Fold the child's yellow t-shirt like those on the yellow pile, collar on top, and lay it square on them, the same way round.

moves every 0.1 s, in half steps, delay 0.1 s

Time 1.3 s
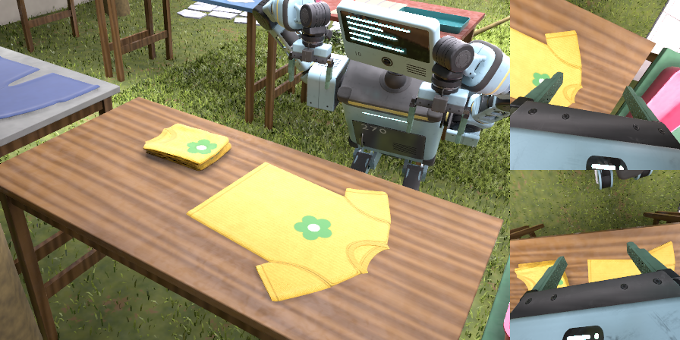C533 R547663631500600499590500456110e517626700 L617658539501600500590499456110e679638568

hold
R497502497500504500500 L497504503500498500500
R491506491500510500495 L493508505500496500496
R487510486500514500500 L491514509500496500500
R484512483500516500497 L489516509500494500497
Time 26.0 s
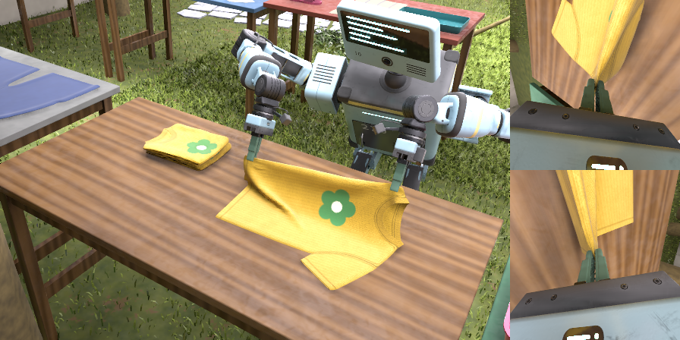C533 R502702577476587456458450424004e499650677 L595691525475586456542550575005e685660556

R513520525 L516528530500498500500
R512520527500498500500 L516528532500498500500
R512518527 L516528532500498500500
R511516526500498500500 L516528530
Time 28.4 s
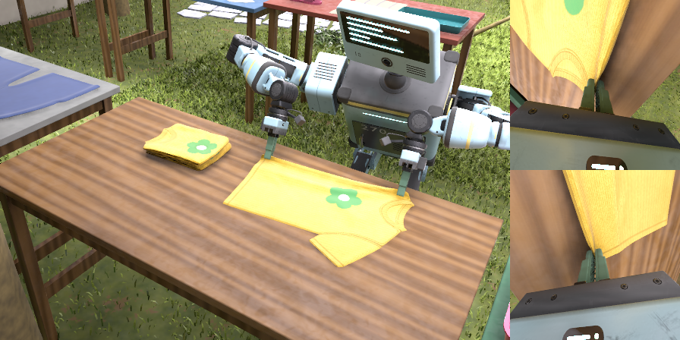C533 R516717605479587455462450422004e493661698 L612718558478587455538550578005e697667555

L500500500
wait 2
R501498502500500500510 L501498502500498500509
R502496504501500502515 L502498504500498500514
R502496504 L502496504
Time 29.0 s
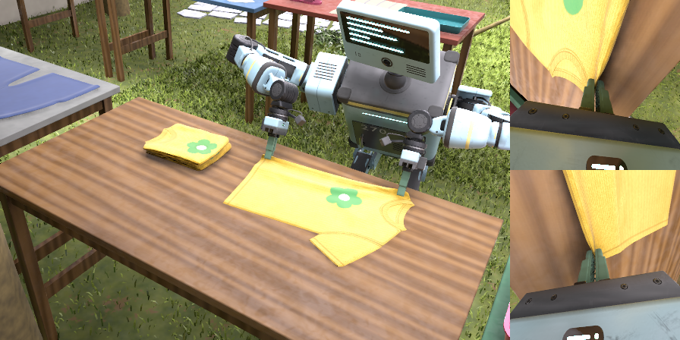C533 R516717605479587455462450422016e493661698 L612718559478587455537550578005e696667555

R502496504500500500507 L502496504500500500521
R502496504 L502496504
R502494504 L502494504500500500524
R503488507502500499500 L503488507502500499500
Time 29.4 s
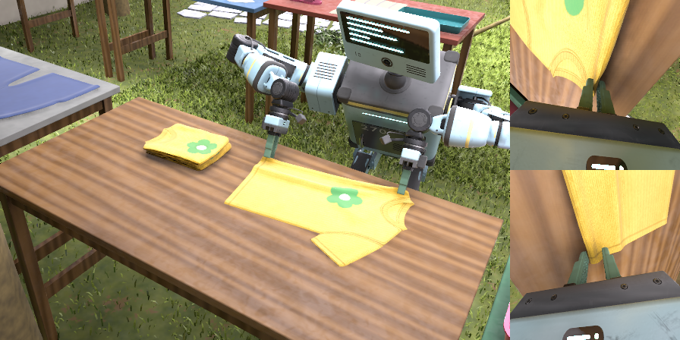C533 R516716606478587455462450422026e493661699 L613717559478587455537550578023e696666555

R504480509505500498505 L505480511505500498503
R507474510507500497500 L505474511507500497500
R508474512507500497503 L505472511507500497500e505478507
R505474511507500497500e501494502 L505474511507500497500
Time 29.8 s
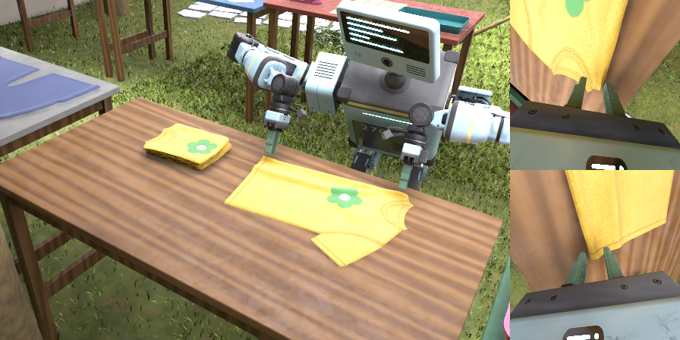C533 R517712608480589459461454420034e494658700 L614712561480589459538546580032e697663556

R502478510505500498500 L505478511507500497500
R502488505504500498500 L503488507
L501496502502500499503
hold
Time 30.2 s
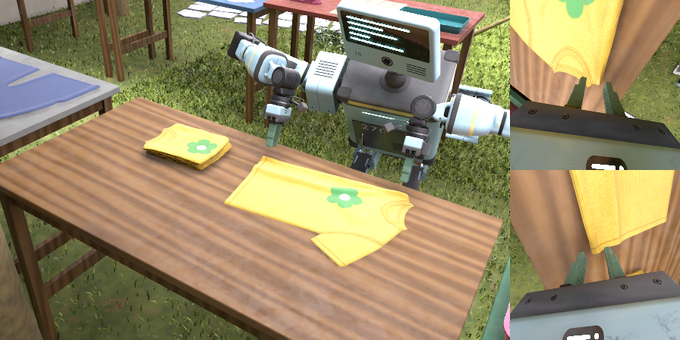C533 R518708610481591462461458418034e494658700 L615709563481591462539542582032e697661557

L500500500
hold
hold
hold
R497500493504500498500 L497500493502500499500
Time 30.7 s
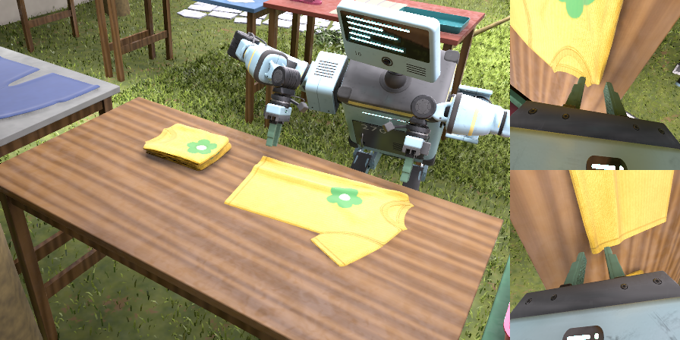C533 R518708610481591462461458418034e494658700 L615709563481591462539542582035e697661557

R493500484505500498503 L493500484505500496500
R489500476507500497500 L489502474507500495500
R488500473509500496500 L487502471509500496503
R485500467511500495500 L485500467511500495500
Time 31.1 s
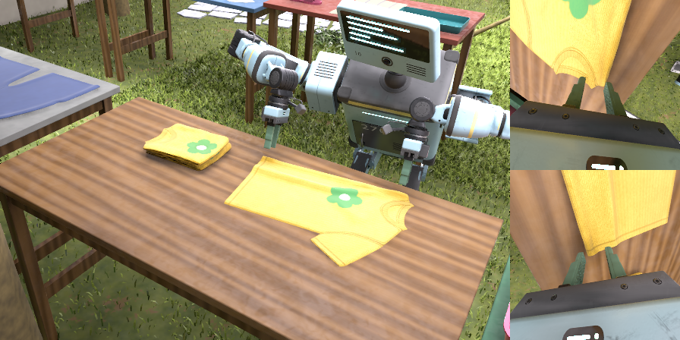C533 R516708605484593467460463416037e495654694 L612709559484593467540537584038e695662556

R483500462513500494500 L483500462511500495500
R481502456513500494500 L480502459513500494500
R480502454514500492504 L478502455513500494504
R477502453514500492500 L477500453513500494500
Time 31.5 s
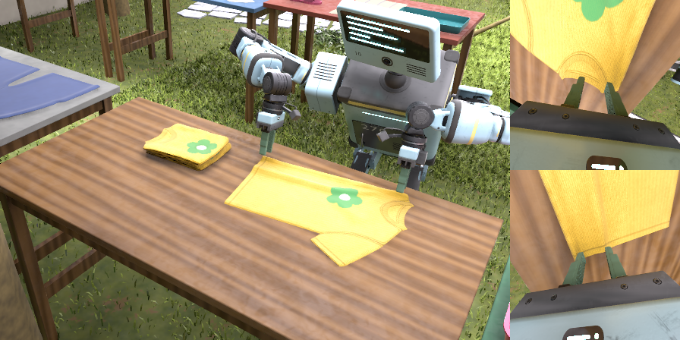C533 R512708596488597477458474413040e497650683 L608709550489596476542527587042e691664555

R475500450513500494503 L476500451513500494500
R477500449513500494500 L478500451513502494500
R477502449513500494500e514506433 L477502449513502494503
R477506449513500494500 L476506451513500494500
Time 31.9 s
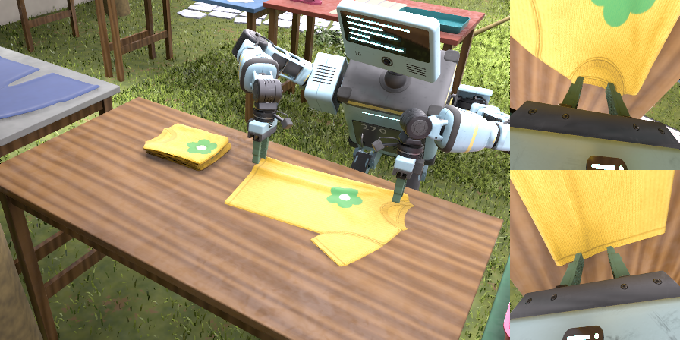C533 R507708585493599487457485411043e501649669 L603709539493599486543516589045e683666554

R476510451511500495500 L477508453510500493500e455502502
R478514455509500496500 L481514456508500494500
R479520457509500496503 L481518458507500497500
R482524460507500497500e511532447 L481526462507500497500
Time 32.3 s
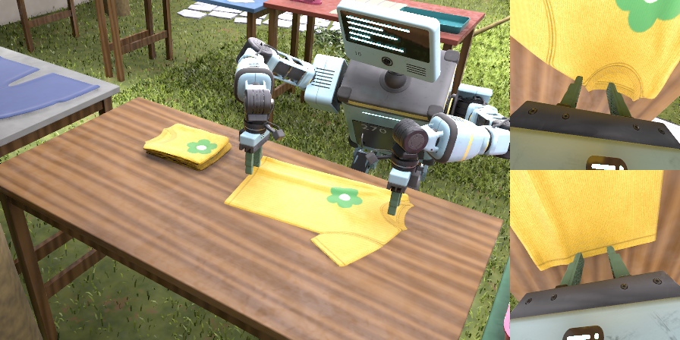C533 R502711575497600495457494410043e505652655 L598712529497600494544507590045e673668555

R484526463505500498500e508538453 L482526464507500497503
R484524470505500498500e505544461 L484524470505500498500
R490520472504500498500e500554465 L489520474504500498500
R494518476502498499500 L491518480
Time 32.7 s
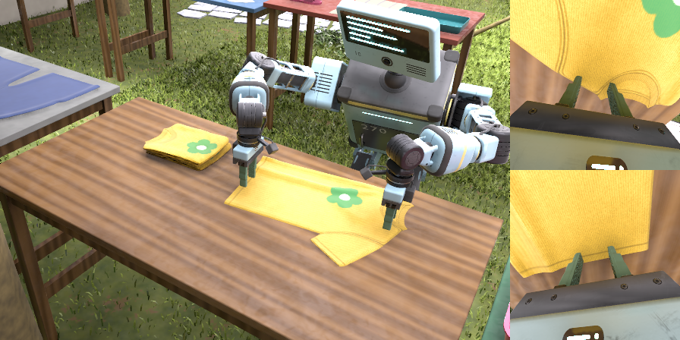C533 R499716568499600499457499410046e506662645 L595717522499600499544502590048e665671555

R491514484502500499500 L494514485502500499500
R492506492e489570485 L497508493e490502502
Le496500500
R495502502500502500500
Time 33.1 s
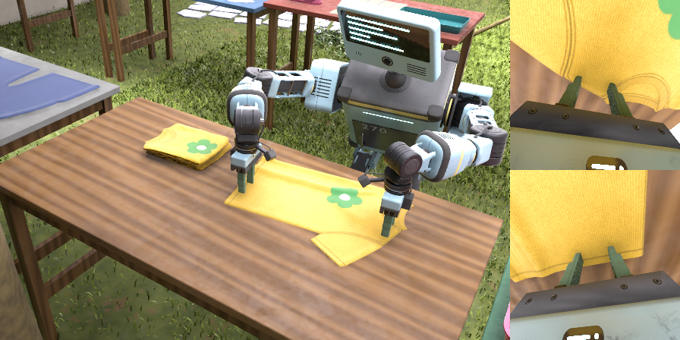C533 R498718566500600500457500410046e505672642 L594719520500600500544500590048e662672556

hold
hold
hold
hold
R500504500 L500502500
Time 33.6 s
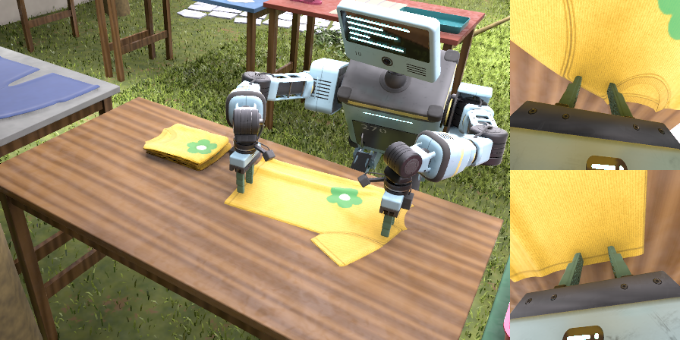C533 R497718566500600500456500410046e505673642 L594719520500600499544501590048e663672556

R501508502 L498508501
R501512502 L496514502
R499514503 L496514502
R499514503 L498512501
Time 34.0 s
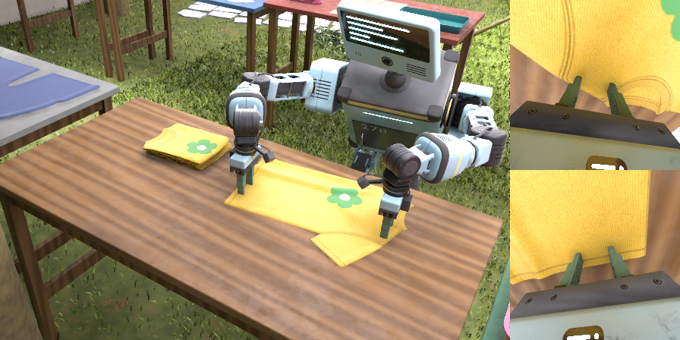C533 R498721566500600500456500410046e504674643 L593721521500600499544501590048e662673556

R501510502 L498510501500498500497
R500510500 L497510499500498500496
L497508499502500499490
L499508498500500500503
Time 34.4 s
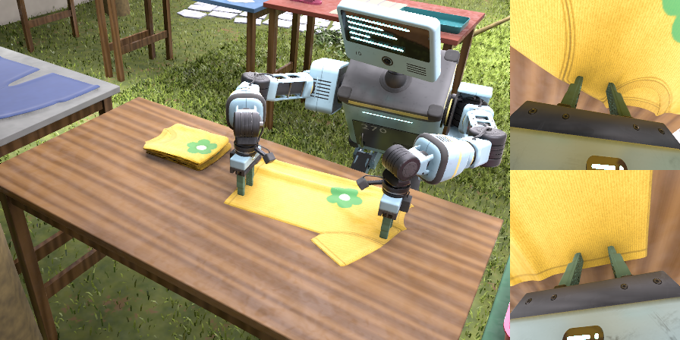C533 R498721567500600500456500410046e504674643 L593721521500600500543500590038e662674556

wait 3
R498508501
hold
R499508503502500499496 L500508500499500498496
R502508504 L501508502
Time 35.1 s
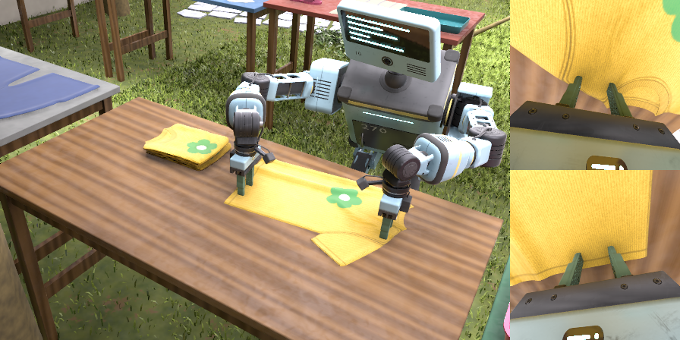C533 R498721567500600500456500410046e504674643 L593721521500600500543501590047e662674556

R502508504500500500492 L501508502500500500495
R500508504 L502508504
R501508506502500499497 L502508504500500500496
L502508504
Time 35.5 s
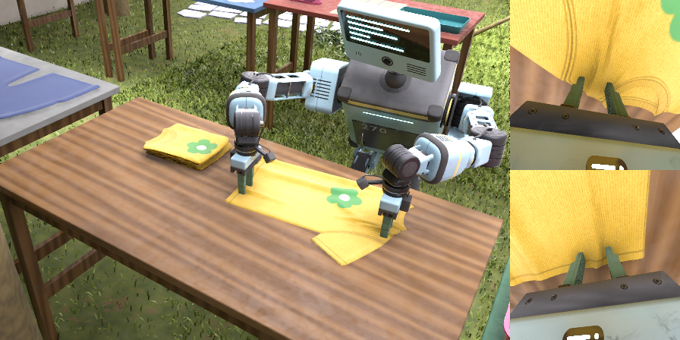C533 R498721567500600499456499410035e503674644 L594721522500600500543500590035e663674556

R502508504502500499496 L502508504500500500496
R502508505 L502508504
R502508505501500502495 L502508504500500500496
R501508506 L502508505
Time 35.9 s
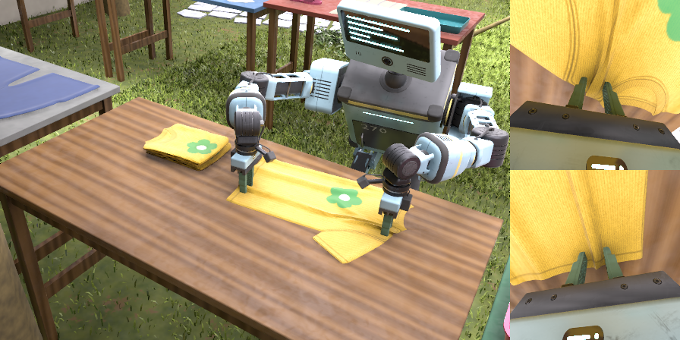C533 R499721568500600500456500410026e502673645 L594721522500600499543501590027e664674555

R500508504502500499497 L502508504500500500497
R501508506 L502506504
R502508505502500499495 L502508504502500499496
L502508505
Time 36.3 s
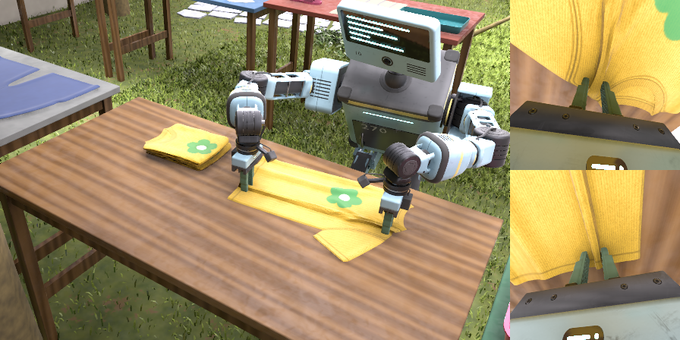C533 R499721569500600500456500410019e502673646 L594721523500600499543501590019e665673555

R500508504500500500496 L502508504499500498496
R501508506 L502508504
R501508506502500499496 L502508504500500500495
L504508505
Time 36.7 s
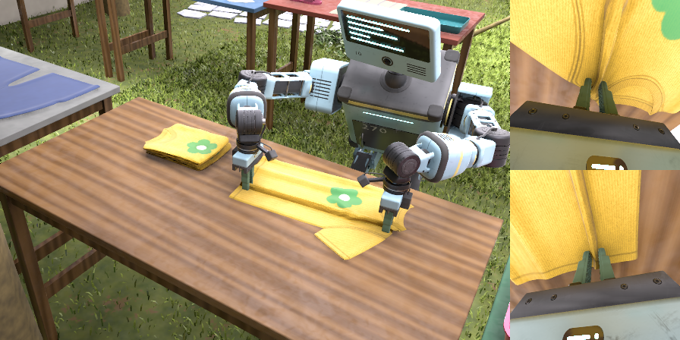C533 R499721570500600499456499410011e501673647 L595721524500600499544501590011e666673555

R502510504502500499495 L504508505502500499495
R503508507500500500495 L502506505502500499495
R501508506 L502508504
hold
